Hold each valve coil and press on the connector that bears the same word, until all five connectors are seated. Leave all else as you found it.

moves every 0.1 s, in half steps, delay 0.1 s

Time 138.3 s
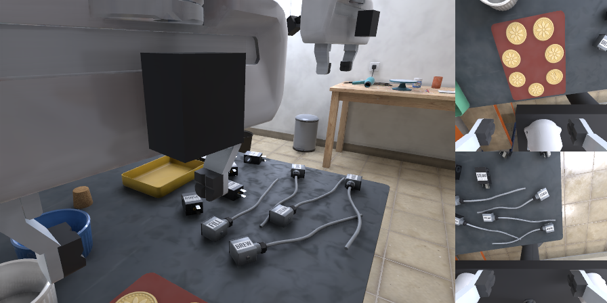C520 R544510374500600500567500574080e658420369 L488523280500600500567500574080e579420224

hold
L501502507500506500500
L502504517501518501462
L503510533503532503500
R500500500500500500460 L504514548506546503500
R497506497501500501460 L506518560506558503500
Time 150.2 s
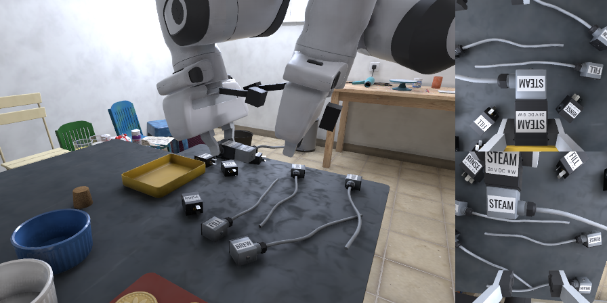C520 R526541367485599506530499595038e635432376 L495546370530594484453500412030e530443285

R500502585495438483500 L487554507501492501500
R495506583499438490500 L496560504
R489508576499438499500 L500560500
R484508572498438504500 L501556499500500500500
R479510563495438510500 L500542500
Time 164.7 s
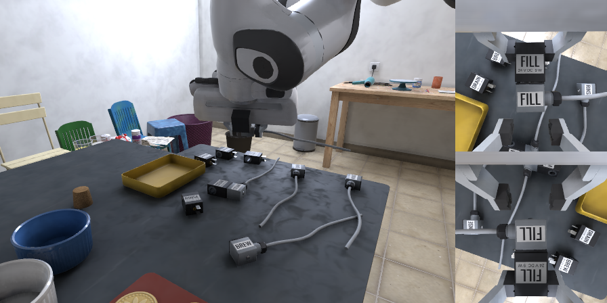C520 R512544409494594467402500519030e628458414 L508543390510588547598500479038e533436278

R475500479500460500500 L496494463500494500500
R470500468501450499500 L495496456500492500500
R467500465503444500500 L496502452499490499500
R466502463501444501500 L499506449499488499500
R467504465500448500500 L499506449500486500500
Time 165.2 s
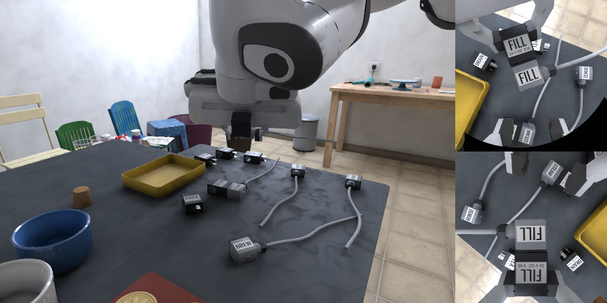C520 R505544404507594468402500478030e619468409 L507542379507588548599500485038e535431272

R473514471501456499500 L499506446500486500500
R482532481501468499500 L498508442497486500500
R490550490501482499500 L499506443497486500500
R496558496 L501506448499486499500
R497560497 L499508452499488499500
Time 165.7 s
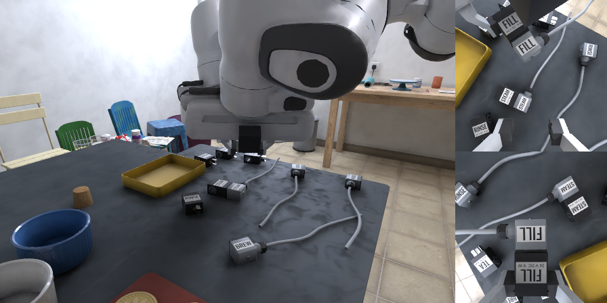C520 R499552397519594473417500444030e607486397 L507544362500588548600500500038e539426264

R499560501 L499506460499490501500
R500552500 L500504467499492501500
R500534500 L501504475499494499500
R500518500501500501510 L499502484499496499500
R500508500500500500507 L499502493
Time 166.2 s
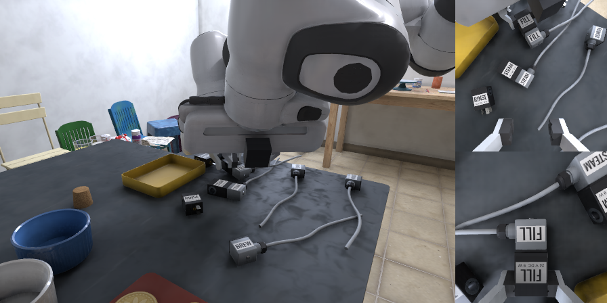C520 R499565397518595473417500444030e606491397 L507545353496588548600500509038e540425261

R500504500500500500500
hold
hold
hold
hold
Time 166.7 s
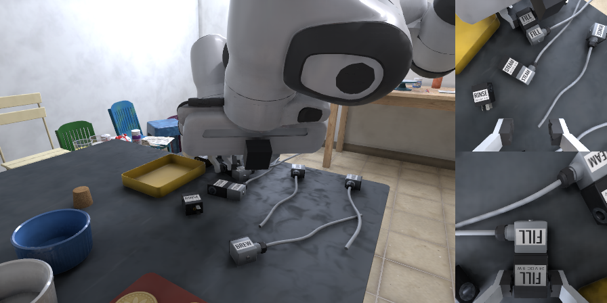C520 R499566397518595473417500444037e606491397 L506545352496588547600500509038e540424260

hold
hold
R500492500 L500500492497496500500
R500482503 L501500480490490498500
R498472507501496501500 L500500467485484498500
R497470514503492503505 L499500457479480498500
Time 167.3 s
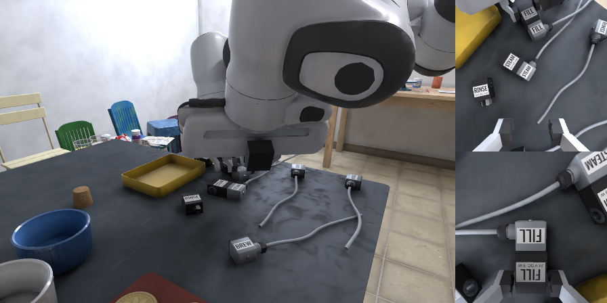C520 R499564397518595473417500444037e606490397 L507545350495590544599500513038e543424260

R495464521507490505500 L499500449477478496500
R492460532508486506500 L499498443482478495500
R488460543511480509500 L498498439489480497500
R487468550514476512500 L498500439496484498500
R486476556515474513500 L501500442503488500500
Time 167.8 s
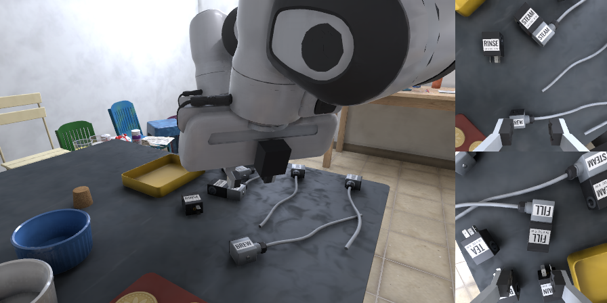C520 R497554405516597482425500434042e606487396 L506545336491596526594500533038e552420252

R487484553512476513500 L501500448511492503500
R489492541510482510500 L499500460513498505500
R490496531507488507500 L497500473510500505500e498498489
R491498522505488506500 L495502477508500506500
R493500522505490506500 L495504477508498506500
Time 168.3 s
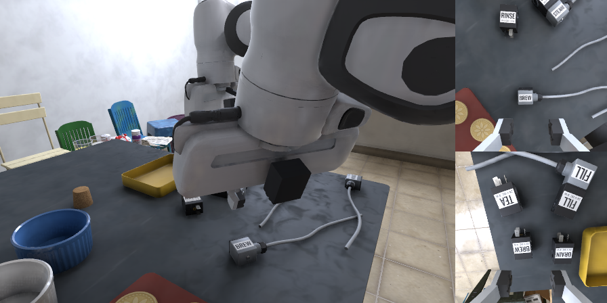C520 R493549417507600494440500420042e607486397 L507544323487593534592499538038e556418246

R495500524505490506500 L498502480507498505500
R495500518504492504500 L499506484503498503500
L502508493501500501500
hold
hold
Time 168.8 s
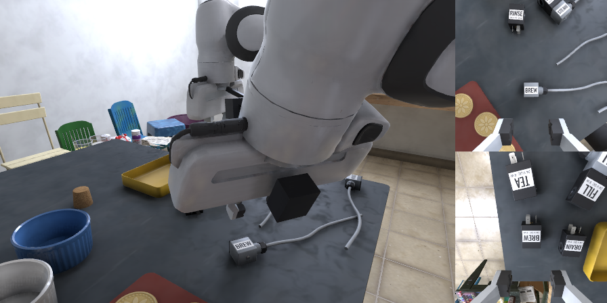C520 R492550422504600498447500415042e607486399 L506544318483590540592500539038e555418246

hold
hold
R500508500 L499510499
R500516500 L499520499501500501500
R500524500 L500528503504500502500
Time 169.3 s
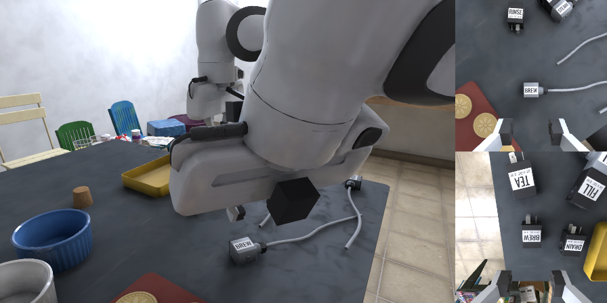C520 R492550422503600498446500416042e607486399 L506545318483590539592500539038e555419248

R499530499 L501540501
R497538500500498503500 L501552501503498500500e498518559
R500546500 L500556500503498500500
R501544501500500500500 L500552503503500500500
R499536499 L499546501
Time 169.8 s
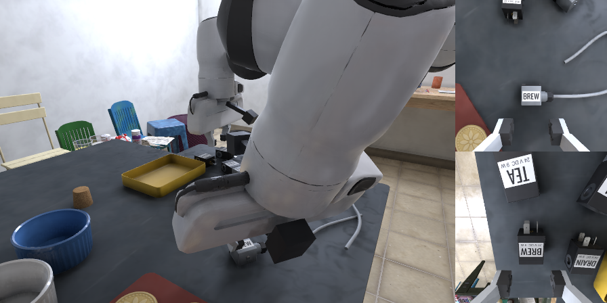C520 R492560422503600498447500415042e607490399 L506557319481589542592501540038e554423263

R500528500 L498536504
R500518503 L498522507
R499510499 L498512507
L498504504
hold
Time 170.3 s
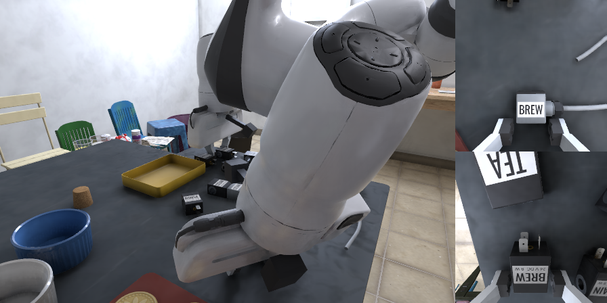C520 R492567422503600498447500415042e606494398 L506565320482589543592500539038e554427272

hold
R500500500500500500477 L500500500500500500478
L500500500
hold
hold
hold
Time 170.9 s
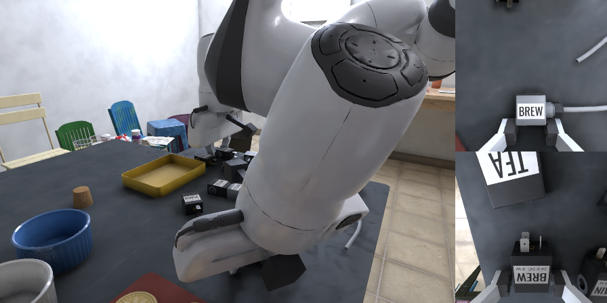C520 R492566422503600498447500415042e606494399 L506566321482589543592500539027e554427272

hold
hold
hold
R500492500 L499488499
R500484500 L494474497
R503472494500504500500 L486456494
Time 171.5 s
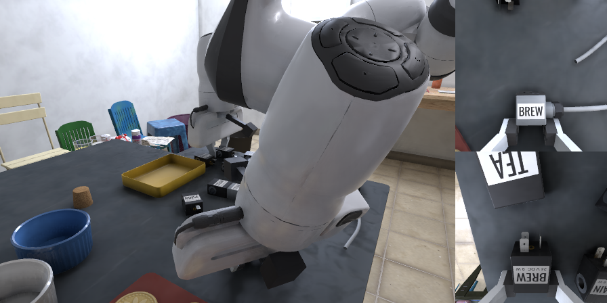C520 R492565422503600498447500415030e607493399 L505563320482588543592500539027e554426269

R507466490500510500500 L479442492
R509456486500516500500e516454520 L485434492
R513452482500520500500 L496436501
R518452475499526499500 L506444524
R522450468497530500500 L512456546501502501500
